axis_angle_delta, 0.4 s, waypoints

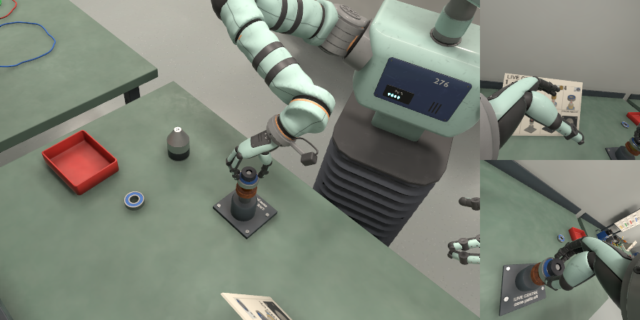R 486 -258 152, 0 1 -100, 47 -88 -1, 38, tips 13 14 105, 20 65 106, 5 64 106. L 564 96 348, 0 -84 -55, -100 5 -8, 81, tips 13 10 103, 18 -89 104, 3 -89 105. Base. Camera 993 -79 806, -61 -25 -75, -46 88 8

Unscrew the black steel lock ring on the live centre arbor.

right position: 0.0 -0.2 0.4; rotation: -0.03 0.00 -1.00 26.6; gripper: 3.8; thumb: 0.0 -0.1 0.0
left position: -0.1 0.1 0.0; rotation: -0.59 -0.76 -0.26 0.1
base: 0.0 0.0 0.0
